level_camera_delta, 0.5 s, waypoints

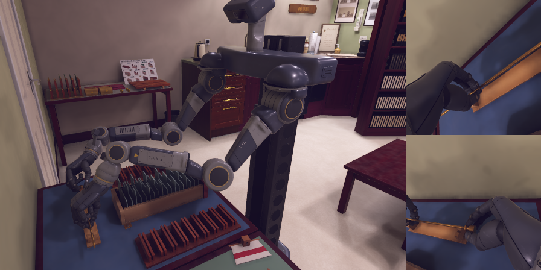R -439 548 789, 39 60 -70, -87 0 -49, 8, tips 15 34 124, 23 58 125, 6 58 125, -10 40 60, -21 40 54. L -337 554 611, 6 99 -12, 86 1 50, 0, tips 15 -44 123, 24 -51 125, 6 -50 124, -9 -40 59, -21 -40 53. Base. Camera 600, 0 39 92, 100 -1 0

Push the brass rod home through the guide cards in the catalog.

R500495499500499499492t502519493i498491497m500491496r499501497l500501498 L501495500499501499500t502485493i498506498m499507497r499499498l500499498 B500500500
